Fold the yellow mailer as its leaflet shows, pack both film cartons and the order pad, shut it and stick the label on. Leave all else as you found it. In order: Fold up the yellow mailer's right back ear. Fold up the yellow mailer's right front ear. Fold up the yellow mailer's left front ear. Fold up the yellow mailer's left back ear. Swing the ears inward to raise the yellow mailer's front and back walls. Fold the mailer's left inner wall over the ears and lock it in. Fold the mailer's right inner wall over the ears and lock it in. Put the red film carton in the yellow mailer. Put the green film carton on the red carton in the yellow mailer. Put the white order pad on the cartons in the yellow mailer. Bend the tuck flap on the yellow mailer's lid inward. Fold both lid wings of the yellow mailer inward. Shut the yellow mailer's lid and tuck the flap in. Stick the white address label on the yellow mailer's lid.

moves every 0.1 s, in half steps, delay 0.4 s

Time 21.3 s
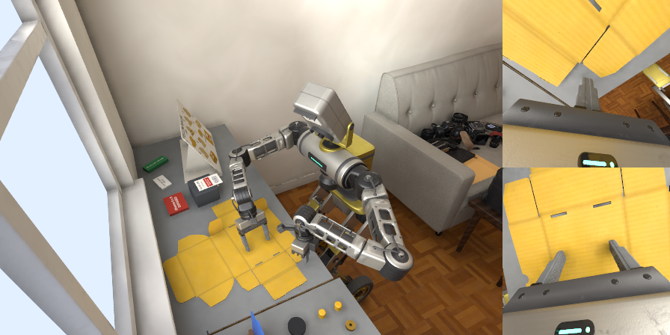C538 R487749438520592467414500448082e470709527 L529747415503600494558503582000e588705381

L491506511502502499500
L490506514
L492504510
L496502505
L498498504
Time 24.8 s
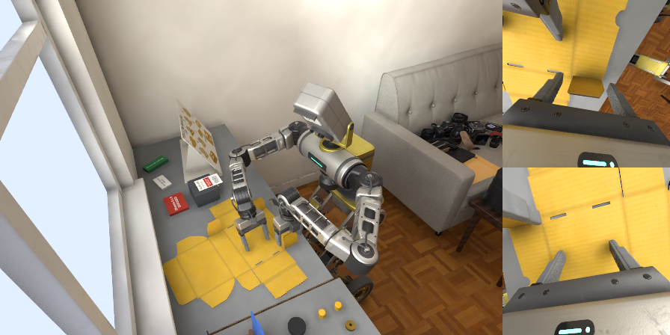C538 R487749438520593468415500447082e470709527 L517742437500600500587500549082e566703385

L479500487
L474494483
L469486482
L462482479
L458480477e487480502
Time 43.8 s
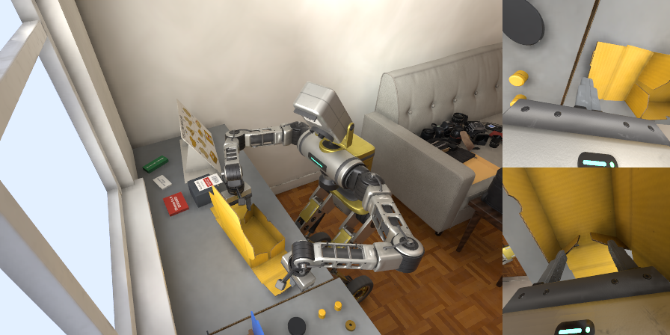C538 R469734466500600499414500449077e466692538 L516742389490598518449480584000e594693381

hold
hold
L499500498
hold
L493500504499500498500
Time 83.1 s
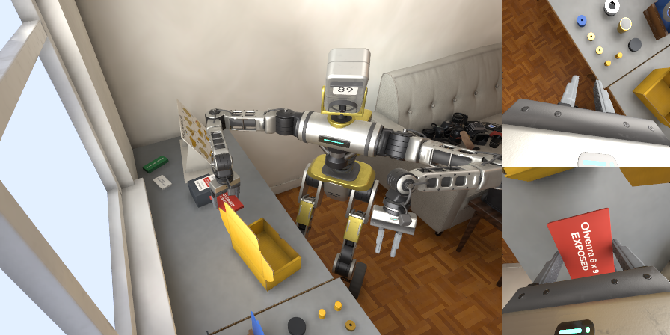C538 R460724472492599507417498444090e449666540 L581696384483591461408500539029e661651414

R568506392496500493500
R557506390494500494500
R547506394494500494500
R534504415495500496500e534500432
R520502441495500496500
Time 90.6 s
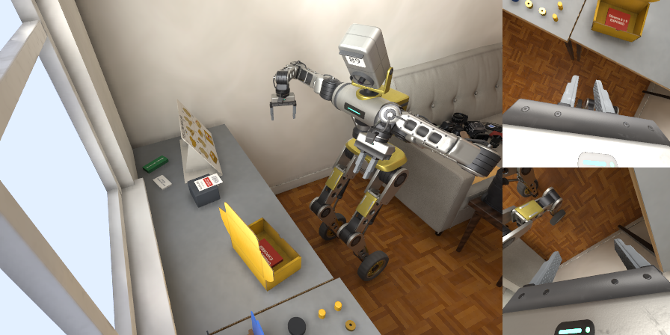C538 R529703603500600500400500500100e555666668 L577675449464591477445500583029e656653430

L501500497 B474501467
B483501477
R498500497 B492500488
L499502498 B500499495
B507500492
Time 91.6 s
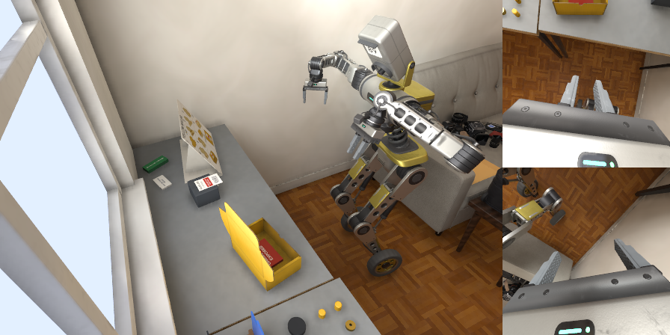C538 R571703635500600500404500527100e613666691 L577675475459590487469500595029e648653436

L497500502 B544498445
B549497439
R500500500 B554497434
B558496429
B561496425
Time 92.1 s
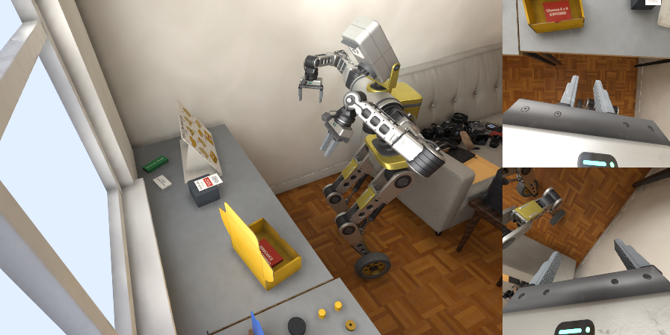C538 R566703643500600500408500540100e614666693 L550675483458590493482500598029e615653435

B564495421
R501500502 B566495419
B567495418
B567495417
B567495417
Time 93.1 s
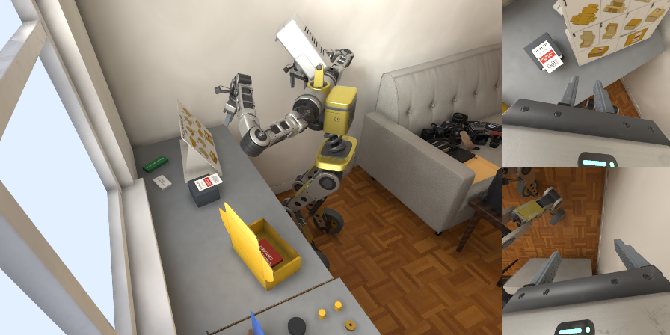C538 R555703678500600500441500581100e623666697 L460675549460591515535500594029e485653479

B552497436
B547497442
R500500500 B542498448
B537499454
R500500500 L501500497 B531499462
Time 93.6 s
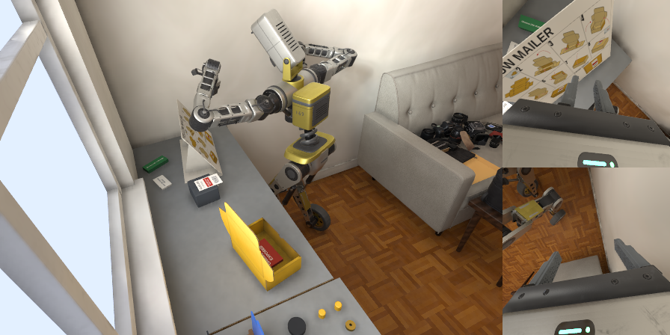C538 R558703701500600500469500595100e628666697 L427675607467591527562500578029e433653527

B524499470
B517500478
B511500486
R497500499
hold
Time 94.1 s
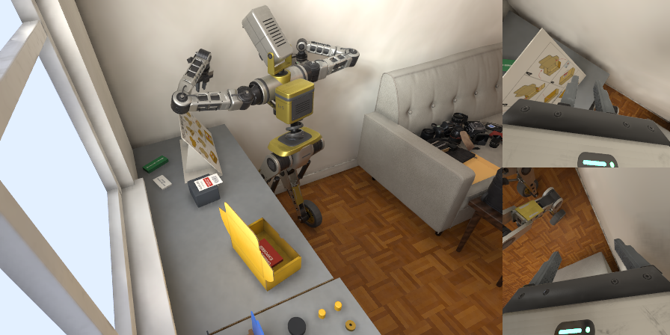C538 R563703713500600500488500599100e631666696 L417675646473591532576500565029e408653566

L501498497
hold
R500500500
hold
hold
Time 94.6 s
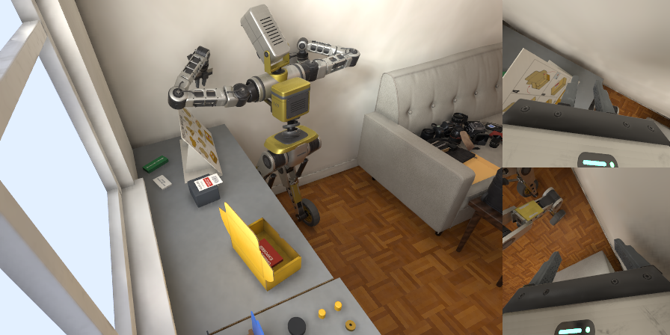C538 R564703716500600500492500600100e631666696 L416675655474591534579500562029e403653575

R516500499
R534502497500500500495
R552504494
R563504494500500500495
R570502494
R570502494500500500495e524502417
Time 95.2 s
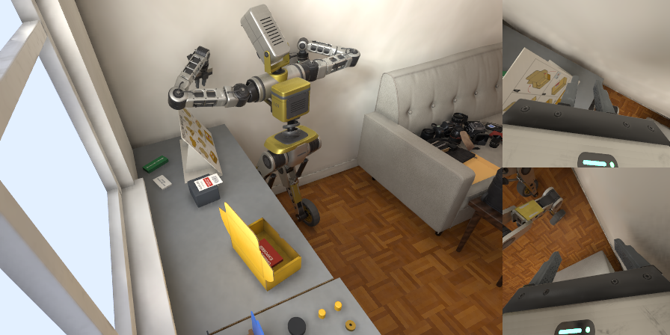C538 R565703716500600500492500600100e632667695 L415675655474591534579500562029e404653575

R559504494e517494428
R543502496499500498495e512486449
R521500498
R506500501502500499495
hold
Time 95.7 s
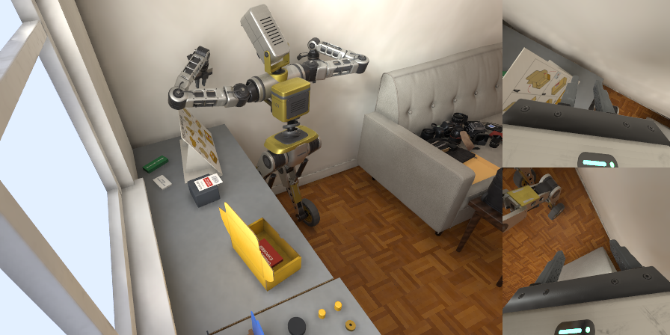C538 R582704714500600500492500600084e639669675 L416675655474590534579500562029e404653575

R500500500500500500495
hold
R500500500500500500495
hold
R500498500500500500495 L500498500
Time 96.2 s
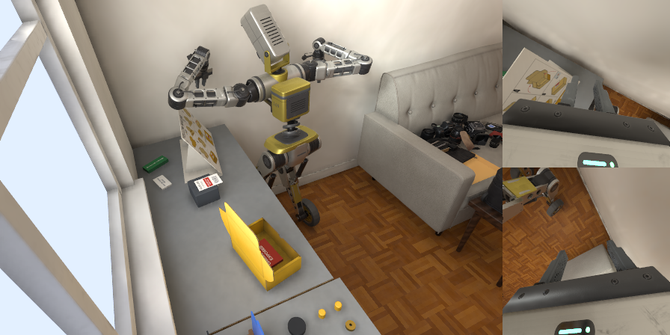C538 R588704714500600500492500600074e641668668 L415675655474590534579500562029e404653575

R500490500e500488500 L500490500e500490500
R500474500500500500495e500472500 L500474500e500474500
R500460500e500460500 L500458500e500460500
R500448500500500500495e499458503 L500448500e499454503
R500448500e499456503 L500448500e499454503
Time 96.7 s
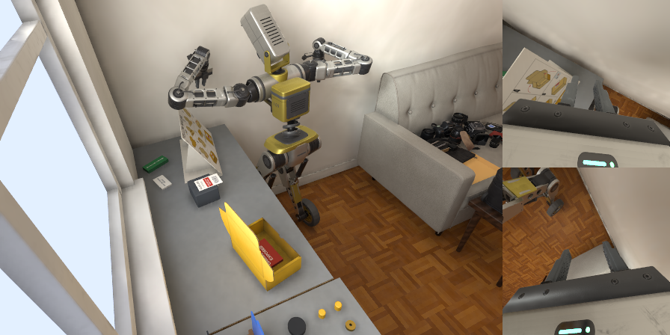C538 R588704714500600500492500600059e641668668 L415675655474590534579500562029e404653575

R500456500500500500495e500456500 L500456500e500456500
R500460500e500458500 L500460500e500458500
R500458500500500500496e500458500 L500460500e500458500
R500456500e500456500 L500458500e500458500
R500458500e500458500 L500458500e500458500
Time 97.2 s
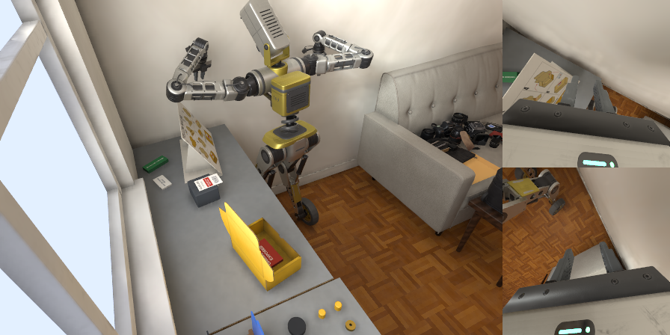C538 R588693714500600500492500600049e641658669 L415663655474590534579500562029e403643576

R500468500e501460497 L500466500e501462497
R500482500e501468494 L500482500e499474496
hold
hold
hold
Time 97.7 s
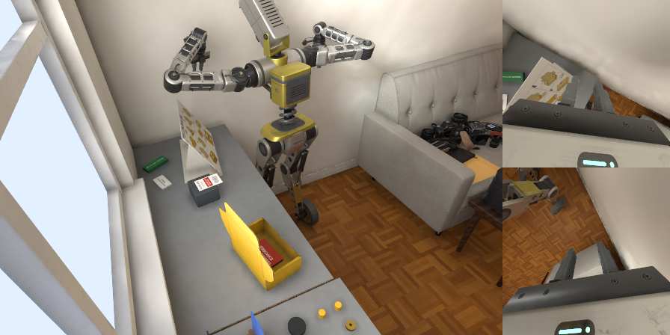C538 R588682714500600500492500600040e641646669 L415652655474590534579500562029e403631576

hold
L498500497
L487504484502492492500
L472512468504482481505
L448524448506470469500
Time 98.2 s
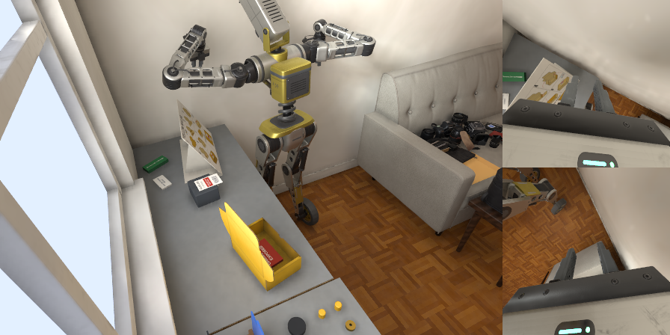C538 R588679714500600500492500600040e641642668 L415650655474591534579500562029e403628575

L428536432507460464510
L418546425503454464500
L416552424499452467508e533550449
L415558427498452472500e532544457
L416562428496452476507e527534468
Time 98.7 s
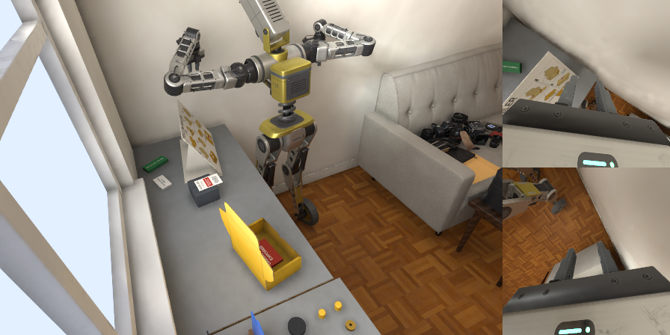C538 R588679714500600500492500600040e641642668 L409653648482592533569488571034e406635567

L421566428492452481500e522522476
L423572428491450482507e518514481
L427576431491452487500e518510481
L430580431489452491506e514508486
L435584431487452492500e509506492
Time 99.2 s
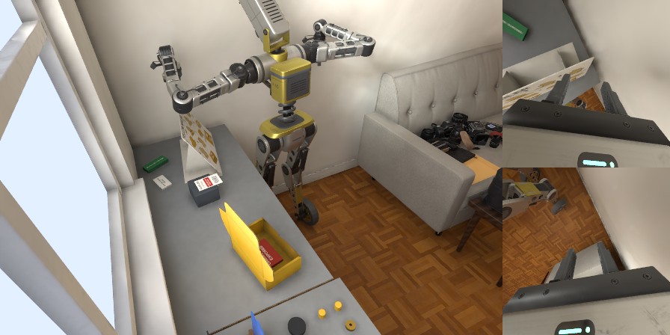C538 R588679714500600500492500600040e641643668 L387667628496595530527472592058e415648553

L438586433488454493505e506500494
L443590432487456494500e502502499
L447592432486456497504
L451594434484456498500
L455596436484458498500
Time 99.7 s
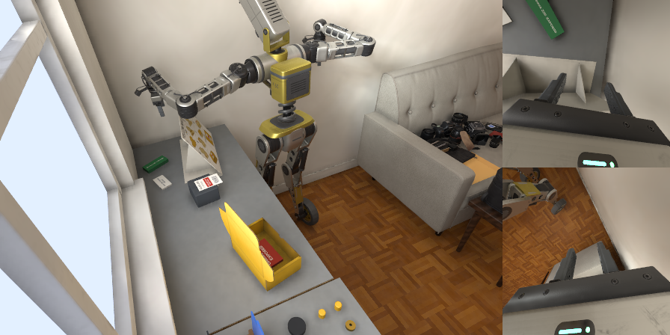C538 R588679714500600500492500600040e641643668 L368688609498598519480481596071e419651549

L460596440486460500500
L468592445487464502500
L476572456489472502500
L482548473492482503500e477484527
L489522488497490502500e485488517
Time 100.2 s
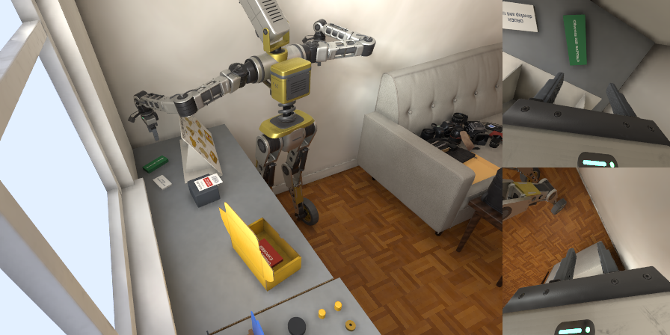C538 R588679714500600500492500600040e641643668 L354714590497600505442494581080e417650550

Le494494506
L500500500500500500500
hold
L501504502
L503516501
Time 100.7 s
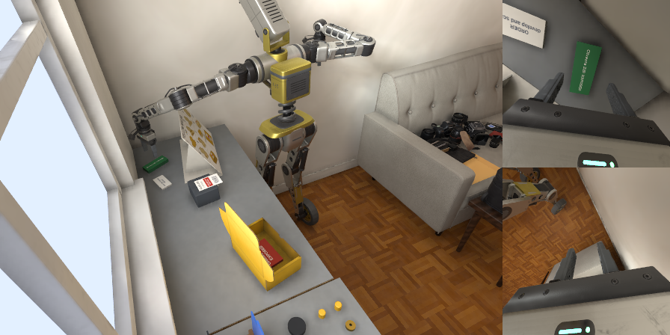C538 R588679714500600500492500600040e641643668 L349731580497600496425500566080e411646557

L504530499
L504548499
L506558501
L506556501
L503548501e487508531
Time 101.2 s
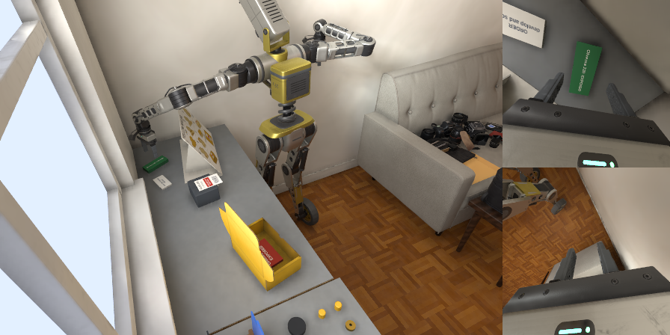C538 R588679714500600500492500600040e641643668 L349731580497600496425500566080e411645558

L500538500
L500530500
Re501490497 L500516500
hold
hold
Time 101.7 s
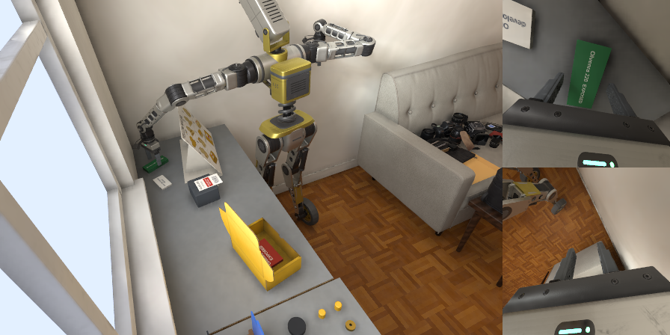C538 R588679714500600500492500600040e641643669 L350746580497600496425500566080e406646566

hold
L500500500500500500495
hold
L500500500500500500495
L500500500500500500495
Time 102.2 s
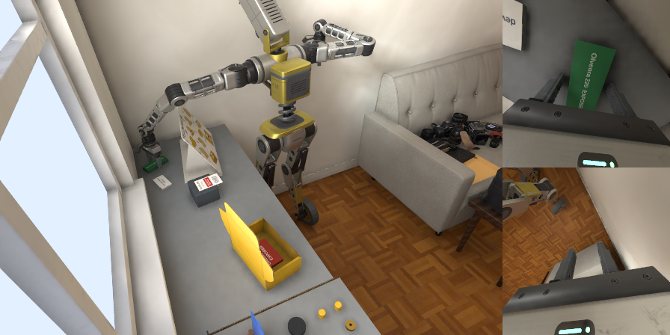C538 R588679714500600500492500600040e641642668 L350750580497600496425500566080e404647570

L500500500500500500495
L500500500500500500495
L500500500500500500495
L500500500500500500495
hold
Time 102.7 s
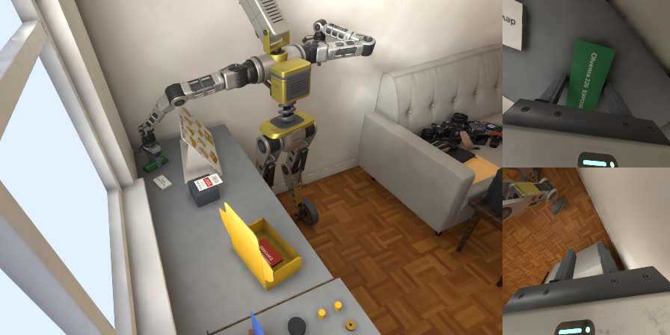C538 R588679714500600500492500600040e641642668 L350750580497600496425500566070e404647570

hold
L500492500500500500495
L500476500
L500456500500500500495
L501436502e525488452
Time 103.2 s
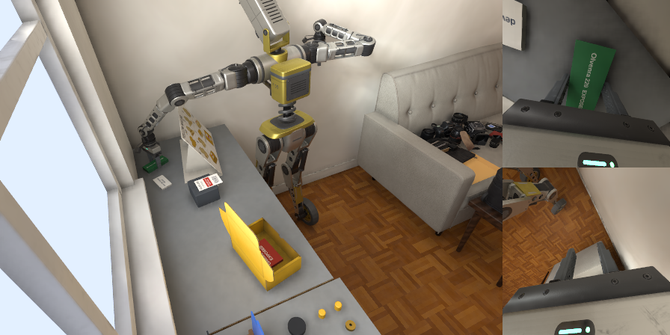C538 R588679714500600500492500600040e641642668 L350750580497600496425500566060e404647570

Re501502497 L500424500e527488451
L500422500
L501432497
L498448501
L500468500
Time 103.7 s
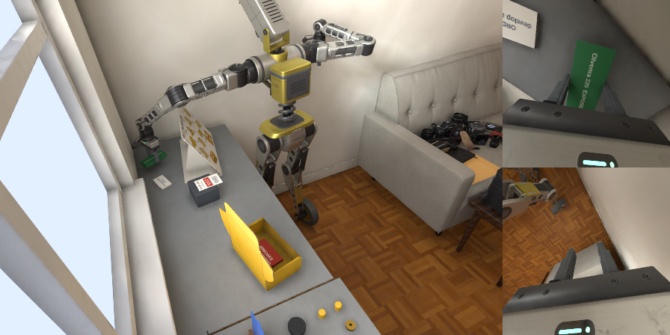C538 R588679714500600500492500600040e641642668 L350739580497600496425500566055e408645562

hold
hold
hold
Le497484502
hold
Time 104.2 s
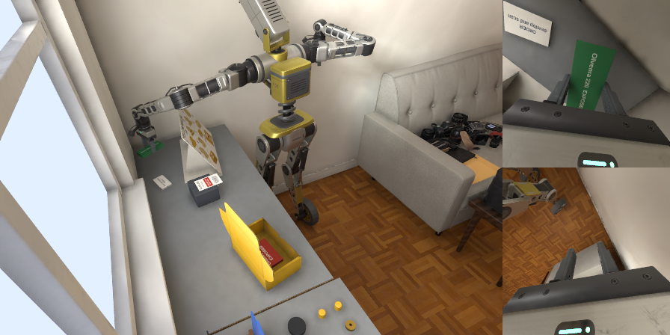C538 R588679714500600500492500600040e641642668 L350725580497600496425500566055e414644554

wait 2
L509496482505498504500
L518488462513496508500
L532474436523490513500
L542460426530484516500
L553436436529478514500
L556414458524472511500e608504438
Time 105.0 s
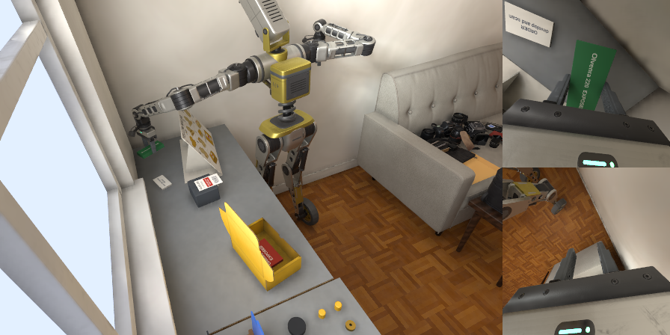C538 R588679714500600500492500600040e641642668 L352724577495600498424497565055e415644552

L554400483518470505500
L552394506512468499500
L551392526503470493500
L550394539498472489500
L547398548493476486500e491466504
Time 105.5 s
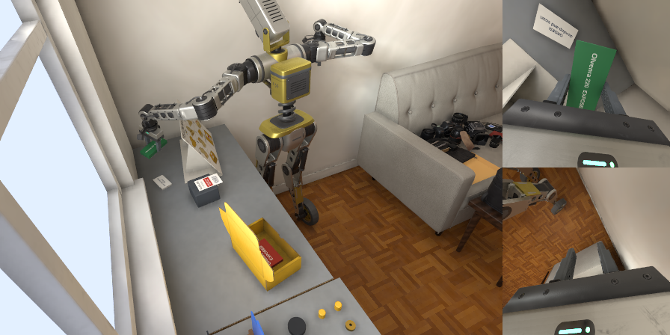C538 R588679714500600500492500600040e641642668 L364708562480596519415473546055e441646532

L548404554487478484500
L552412559482484481500
L551422558477490477500e447446528
L544444548478496478500e450442533
L533468535483502482500e466452528
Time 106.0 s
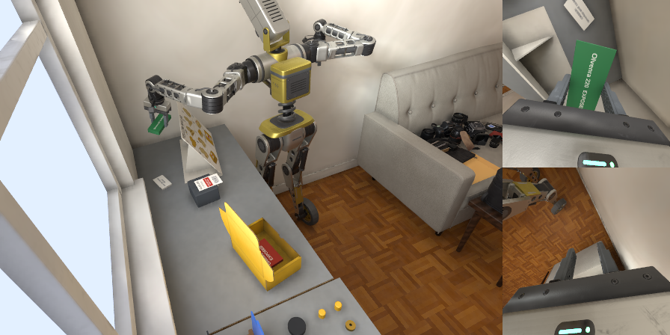C538 R588679714500600500492500600040e641642668 L378679571482597513405479523055e450638528

L519486518492502488500e483476514
L506496506e493494504
L500500500499500498500e497498502
hold
hold
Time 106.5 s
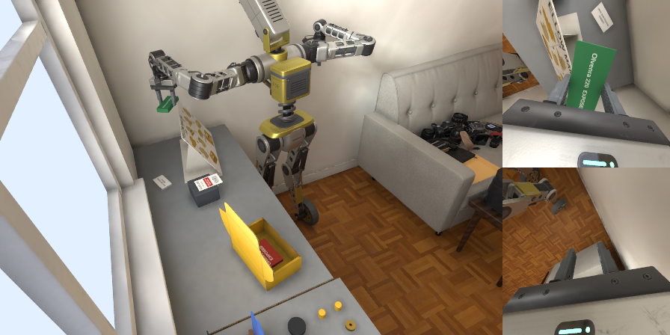C538 R588679714500600500492500600040e641642668 L389664583498600495402499520055e440624534

B499500500
B492500496
B480500488
B465501480
L503498498 B453501473
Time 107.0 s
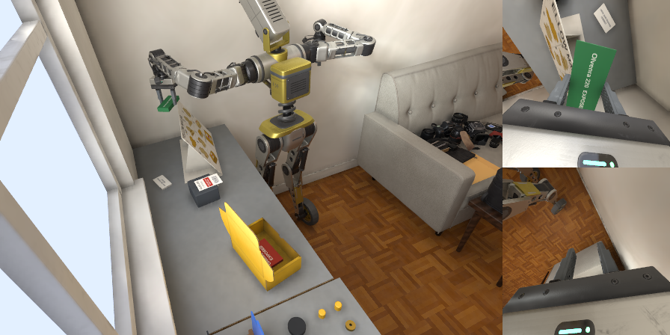C538 R588679714500600500492500600040e641642668 L389664583499600494402500520055e439623535

B444501468
B440502465
R502500499 L500498500 B440502465
B444502467
B451501472
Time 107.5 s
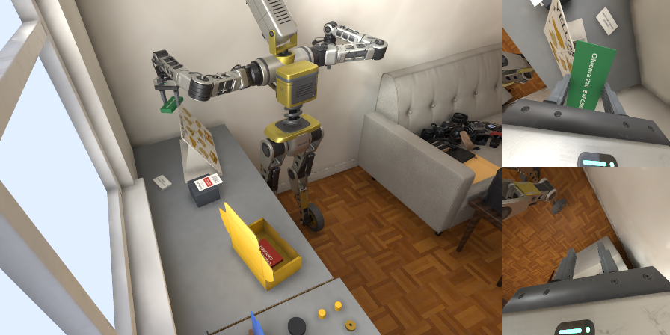C538 R600679699500600500497500600040e650642651 L394664579499600494403500525055e441623529

B462501478
B475501485
L498502501 B489500493
B495500504
R498502504 B492500516
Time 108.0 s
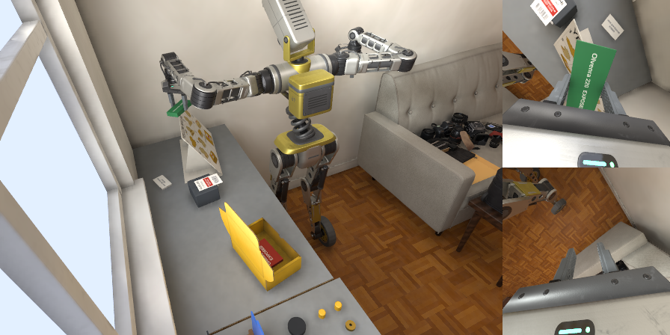C538 R626679659500600500511500599040e668642608 L406663567498600495407500538055e446623513

B482500528
R499498496 L500498493 B473499540
R501498497 B465498550
L502498496 B460498559
B455497566
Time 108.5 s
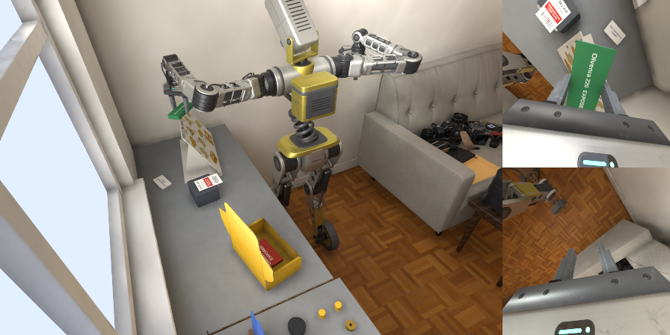C538 R627680654500600500509500600040e671642599 L408664560498600494407500537055e448623506

R500500500 B451497572
B449497576
B448496578
B448496577
B449496575
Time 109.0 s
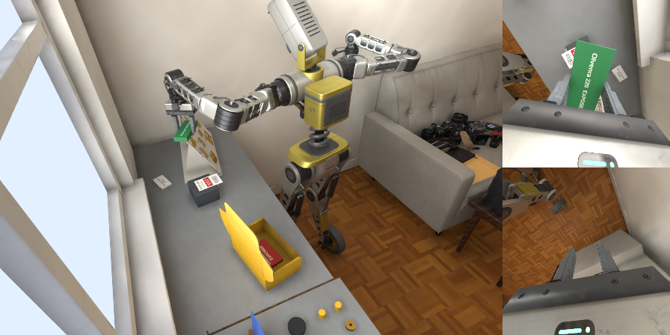C538 R617679650500600500488500599040e672642606 L423664511499600494401500516055e472623470

B452497571
B457497566
B462498558
B467499549
R500500500 B474499538
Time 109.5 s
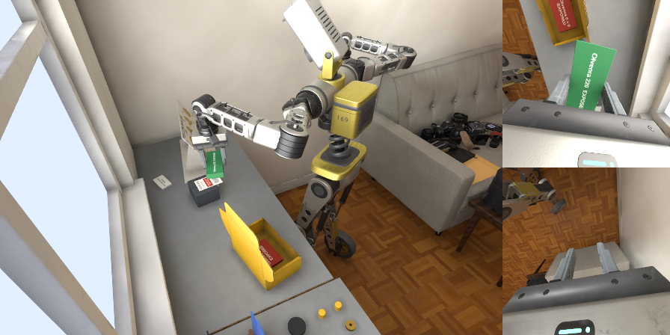C538 R606679642500600500460500592040e671642615 L460664453501600495401500487055e518623428

L498500501 B482499527
B490500515
R499502503 L496500505
hold
hold
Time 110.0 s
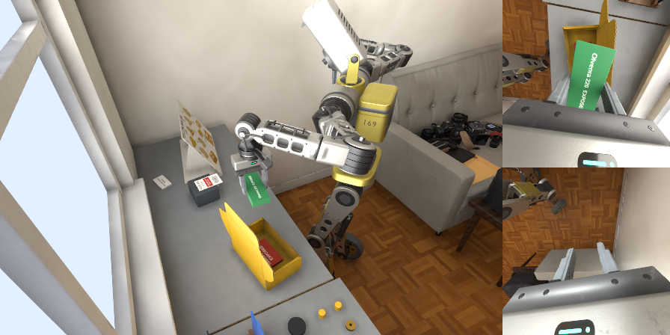C538 R600679635500600500444500583040e668642621 L492664422502600495405500469055e556623407

hold
hold
hold
hold
L505520497502500506500
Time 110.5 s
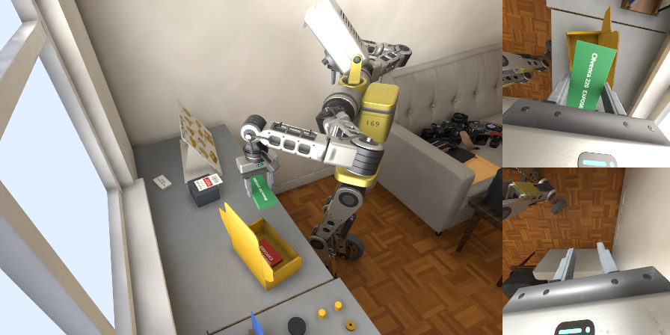C538 R599679634500600500443500582040e668642622 L494664421502600495405500468055e561623405

L512546492504500514500
L517578489506496520500
L518602491509492521500
L514618496507488517500e551536504
L508624502505484511500
L502626506503482505500
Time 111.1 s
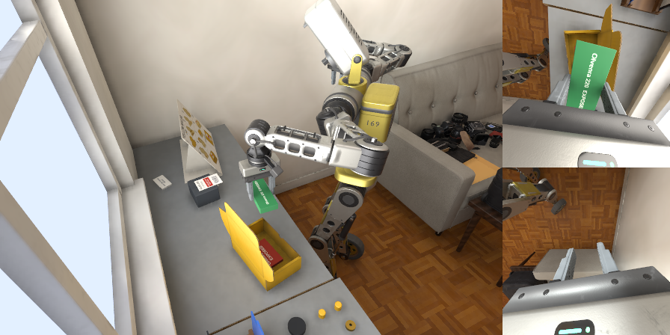C538 R599679634500600500443500582040e668642622 L495669420497600496405496468055e566625405

L499624510502482499500e470518491
L494620516498482487500e428520486
L487612521496484479500e399520486
L486586519494488477500
L487554516495492482500
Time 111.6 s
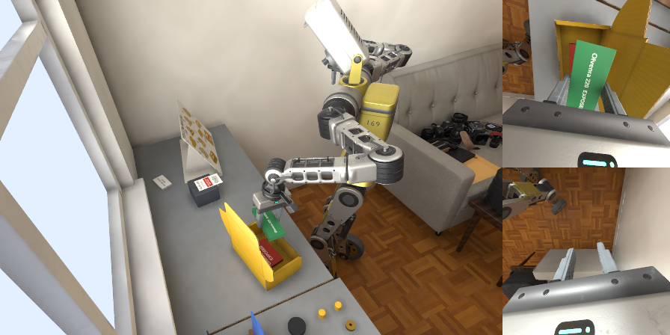C538 R599679634500600500443500582040e668642622 L498700419485599500411486456055e576632406

L494526509497496488500
hold
hold
hold
hold
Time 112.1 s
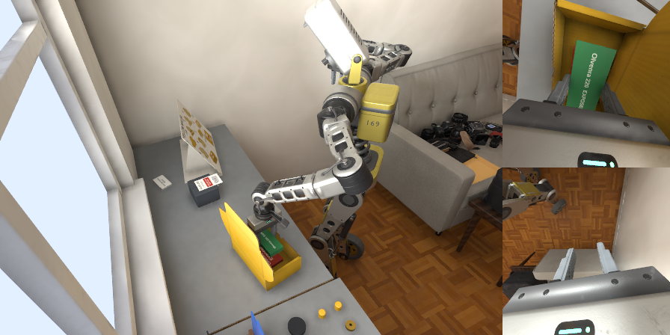C538 R599679634500600500443500582040e668642622 L495726424501600496416498445055e554636403

hold
hold
L498498501
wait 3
L493516500
L488536501
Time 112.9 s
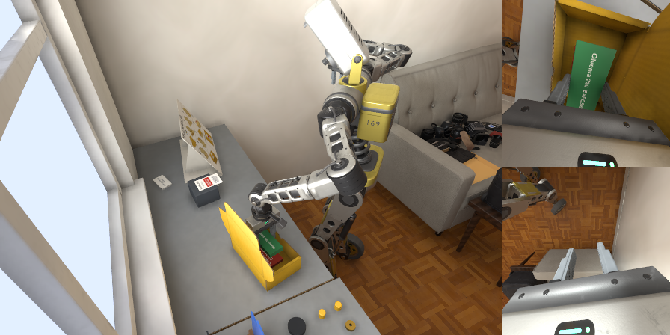C538 R599679634500600500443500582040e668642622 L495727424503600496417500445055e552637403

L490554499
L496562498
L500556500
L500544500
L500534500
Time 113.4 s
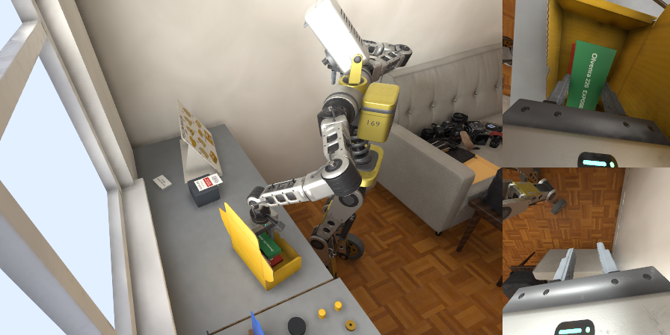C538 R599679634500600500443500582040e668642622 L493732424503600496417500445055e548637404

L500524500e487512502
L500512500
hold
hold
L502498499500500500510
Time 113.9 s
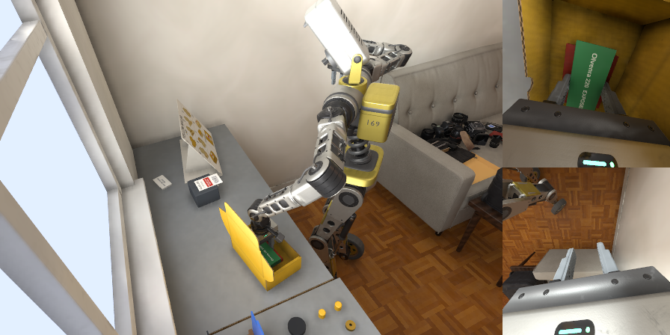C538 R599679634500600500443500582040e668642622 L493745424503600496417500445055e539639405

L500482500
L500460500
L500434500
L500420500
L500428500
L501448502
